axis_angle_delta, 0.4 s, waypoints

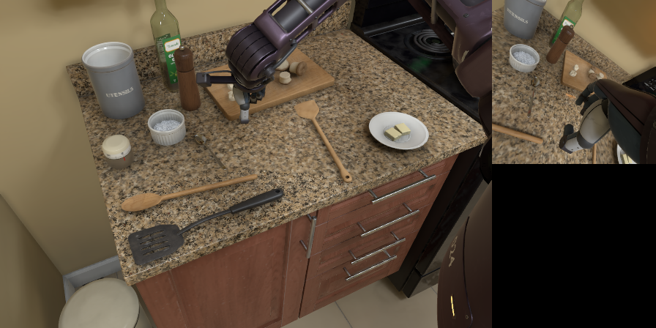R 472 -317 169, 0 6 -100, 40 -92 -6, 23, tips 13 15 91, 14 64 91, 5 37 62, -8 34 55, -18 33 50. Camera 243 239 647, 26 -64 -72, -94 -35 -3

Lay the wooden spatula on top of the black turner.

position: -5.2 -8.7 -5.7; rotation: 0.00 0.07 -1.00 25.8; gripper: 2.3; thumb: 0.0 0.0 0.0; index: 0.0 0.0 0.0; middle: 0.0 0.0 0.0; ring: 0.0 0.1 0.0; little: 0.0 0.0 0.0
